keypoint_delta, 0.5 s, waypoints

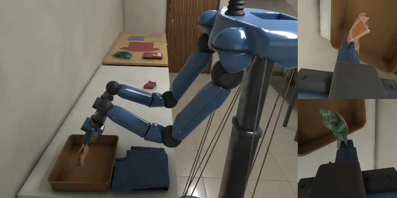R -287 739 1197, -50 87 3, -87 -50 4, 3. L -297 739 985, -50 86 3, 86 50 -4, 3. Base. Camera 950, 1 45 89, 100 -2 0

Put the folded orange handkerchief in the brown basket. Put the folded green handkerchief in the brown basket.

R409529453484493501493496501 L408529470486492502495495501 B500500500
